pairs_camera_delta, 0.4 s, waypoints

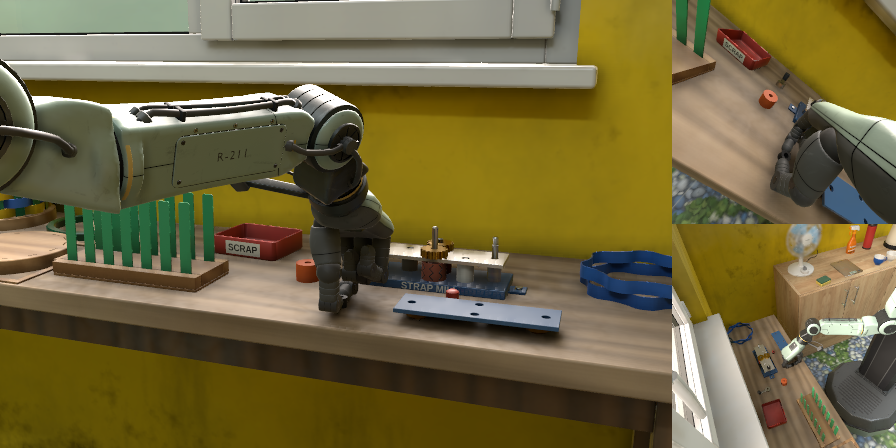R 9 101 900, 0 97 23, 35 -22 91, 5, tips 23 37 129, 25 69 131, 8 54 76, -14 51 68. Camera 304, 0 -97 -23

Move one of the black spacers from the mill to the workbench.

position x=+0 y=+0 z=+0 grip=+1 thumb thumb_x=+0 thumb_y=-1 thumb_z=+0 index index_x=+0 index_y=+1 index_z=+0 middle middle_x=+0 middle_y=-1 middle_z=+1 ring ring_x=+0 ring_y=-1 ring_z=+1
